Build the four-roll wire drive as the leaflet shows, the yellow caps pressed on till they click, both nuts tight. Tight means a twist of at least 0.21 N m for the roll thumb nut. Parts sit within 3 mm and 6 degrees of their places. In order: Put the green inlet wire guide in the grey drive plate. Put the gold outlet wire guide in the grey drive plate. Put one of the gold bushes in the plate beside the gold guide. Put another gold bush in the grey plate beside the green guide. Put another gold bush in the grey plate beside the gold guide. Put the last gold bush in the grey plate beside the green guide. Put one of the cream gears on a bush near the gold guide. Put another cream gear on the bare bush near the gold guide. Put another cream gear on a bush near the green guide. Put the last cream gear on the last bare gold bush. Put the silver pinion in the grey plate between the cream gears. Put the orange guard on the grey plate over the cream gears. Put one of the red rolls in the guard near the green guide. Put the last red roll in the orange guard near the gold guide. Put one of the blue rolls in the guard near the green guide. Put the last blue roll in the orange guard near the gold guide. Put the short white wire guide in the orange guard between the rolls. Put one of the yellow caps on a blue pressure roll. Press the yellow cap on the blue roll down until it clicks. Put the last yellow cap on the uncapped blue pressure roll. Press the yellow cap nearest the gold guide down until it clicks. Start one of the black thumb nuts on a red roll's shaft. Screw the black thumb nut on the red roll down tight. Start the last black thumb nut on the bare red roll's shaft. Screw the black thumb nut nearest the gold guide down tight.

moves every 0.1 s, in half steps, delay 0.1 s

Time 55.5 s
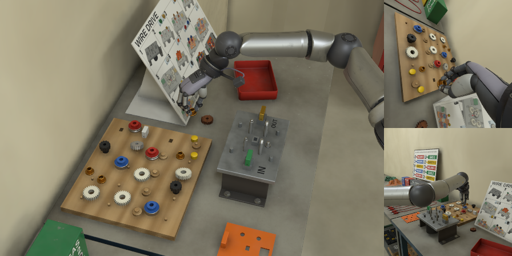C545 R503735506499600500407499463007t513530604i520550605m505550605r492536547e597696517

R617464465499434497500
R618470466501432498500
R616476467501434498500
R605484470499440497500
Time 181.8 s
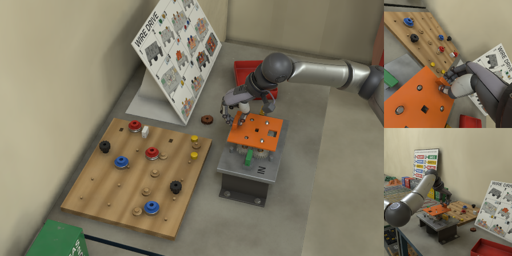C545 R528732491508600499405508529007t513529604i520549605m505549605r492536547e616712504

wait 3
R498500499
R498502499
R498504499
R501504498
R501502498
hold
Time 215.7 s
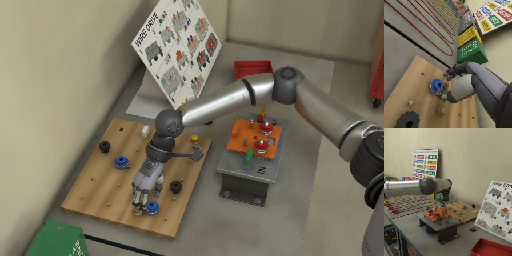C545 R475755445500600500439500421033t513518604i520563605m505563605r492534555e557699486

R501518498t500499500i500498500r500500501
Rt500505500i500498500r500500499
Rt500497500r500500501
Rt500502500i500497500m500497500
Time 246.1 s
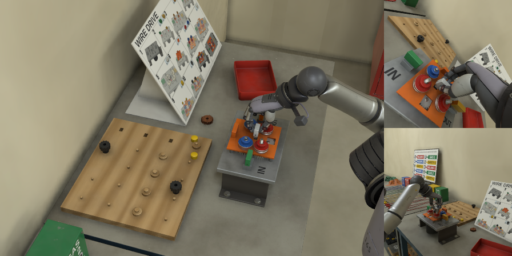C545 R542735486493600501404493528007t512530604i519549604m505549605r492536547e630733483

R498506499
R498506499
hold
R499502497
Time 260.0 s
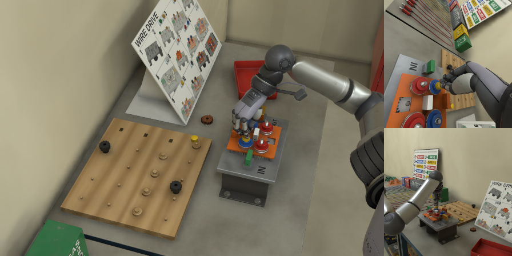C545 R534732480499600500421500439000t513537603i520543605m504542604r492534552e615725493

hold
hold
R494492503501504498500t501505499e492502502
R486470509500510500500
R468464521499524502500t500499500i500502500m501503500r500499501
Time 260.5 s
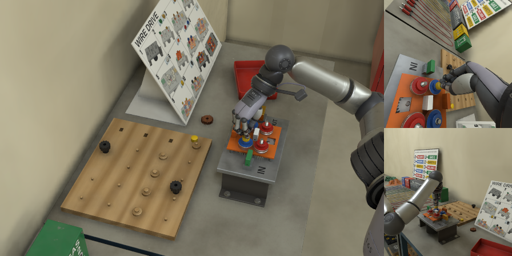C545 R534732480499600500421500439000t513537603i520543605m504541604r492535551e614725493

R452476533499538502500t500489501i501510501m501513501r500499503
R433500548500552500500t500482501i501517501m501514501r500499504
R419522561500562500500i500514500m500516500r500500504
R412540566500568500500t500489500i499511499m500510500
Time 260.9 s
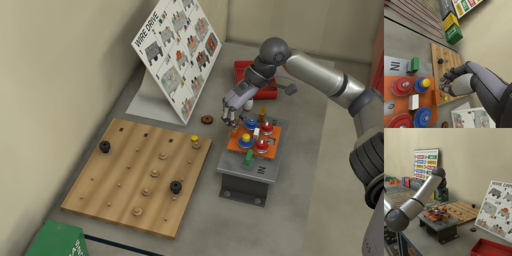C545 R527728485499600500410499456010t513528605i521550606m505551605r492534553e610722495

R412552566500568500500r500500501
R417564562502564501500
R424574557502558501500i500501500
R439582546502548501500
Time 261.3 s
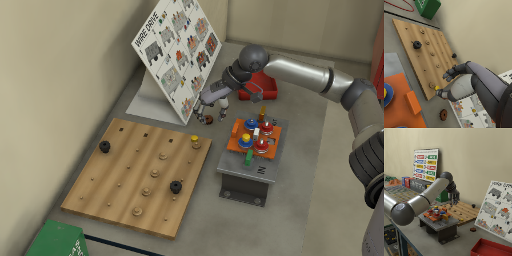C545 R513735496500600499400500491030t513518605i520561605m505561605r492534555e604716497

R456584535502536501500
R475574521502522501500
R489558508
R497534501
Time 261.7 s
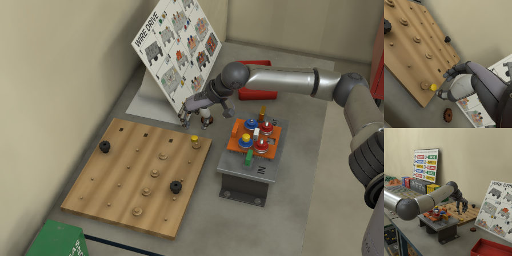C545 R502751505500600500402500520031t513517605i520561605m505561605r492534555e600713498

hold
hold
hold
hold
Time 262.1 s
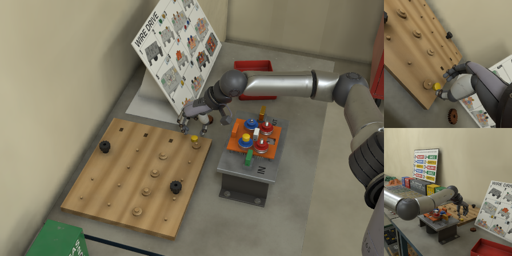C545 R502755505500600500402500521031t513517605i520561605m505561605r492534555e600713498

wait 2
R500514500t500503500m500499500
R499528502t500508499i500497500m500497500r500500499
R499536502t500502500i500499500m500499500r500499500
R500530500t500507498i500497499m500497499r500500499
R501520498t500498500i500499500m500499500r500500501
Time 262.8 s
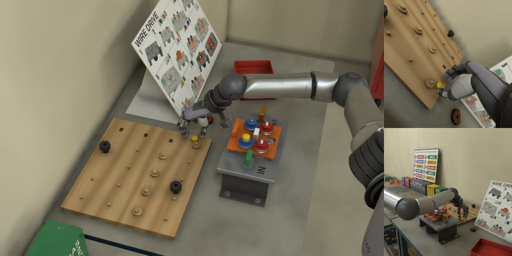C545 R502759505500600500402500521025t513522604i520559605m505559605r492534555e600713498

hold
hold
Rt500502500i500497500m500497500
Rt500504500i500496500m500495500
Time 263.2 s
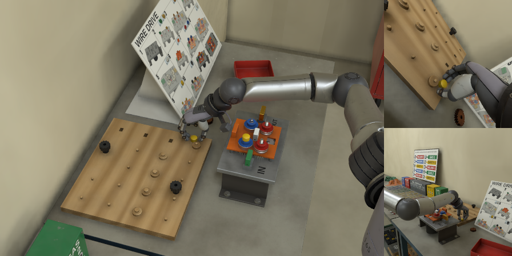C545 R502762506500600500402500521025t513521604i520558605m505558605r492534556e600713498

Ri500496500
Rt500503500i500496500m500495500
Rt500503500i500496500
Rt500503500
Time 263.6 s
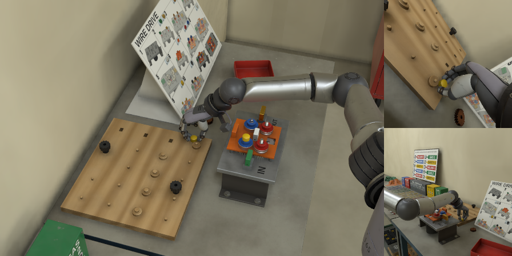C545 R502762505500600500402500521016t513525604i520554605m505553605r492534556e600713498

Rt500504499i500499499m500499499r500500499
Rt501509497i499497499m500497498r500500497
Rt501513495i499495498m500495497
Rt501511496
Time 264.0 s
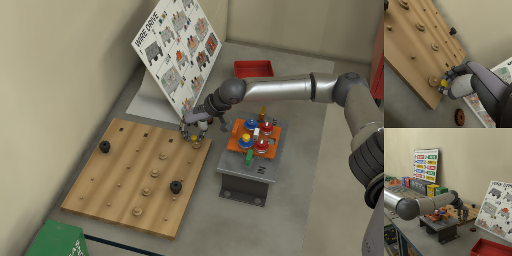C545 R502762505500600500402500521013t513527604i520553605m505552605r492534554e600713498

Rt501511497i499493498m499493498r500500498
Rr500500498
Rr500500498
Rr500500498
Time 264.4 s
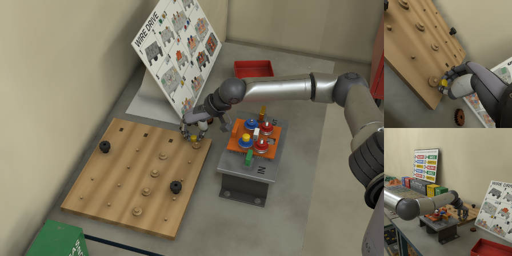C545 R502762505500600500402500521012t513527604i520552605m505551605r492534552e600713498

R499494497
R499476497r500500498
R502452496
R509422496500494500500
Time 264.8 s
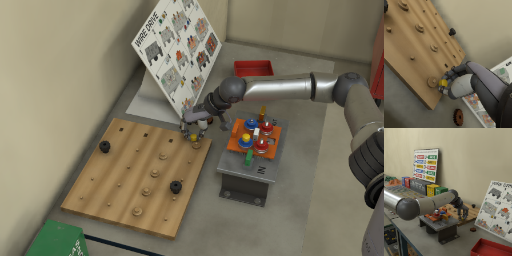C545 R502760505500600500402500521011t513527604i520552605m504551605r492534550e600713498

R520402493500486500500r500501498
R542394489500472500500
R561398483500458500500e529526493
R585412478501444498500
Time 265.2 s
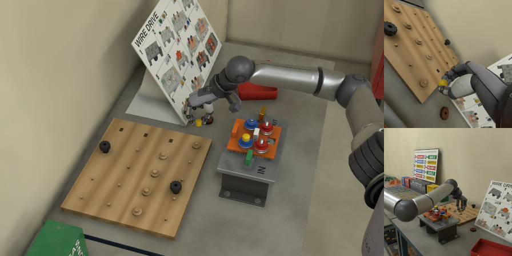C545 R507743504500600500401500510011t513527604i520552605m504550605r492535547e602714498

R597426473501434498500t500512496r500501499
R606444471501428498500
R611458471498426499500
R603472474498430499500
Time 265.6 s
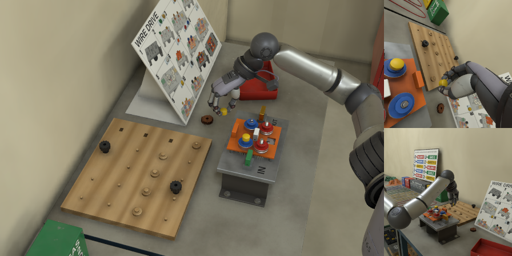C545 R521731500500600501403500477011t512527604i520552605m504551605r492536547e609720496

R588486477498440499500
R560504482499458497500
R533516489499476497500
R513516493499488497500
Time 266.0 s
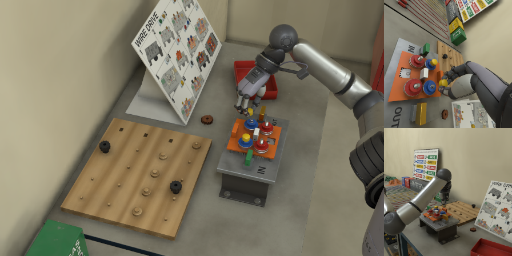C545 R538728496499600500419500441011t512527604i520552605m504551605r492536546e614724494

R505508496
hold
hold
hold
hold
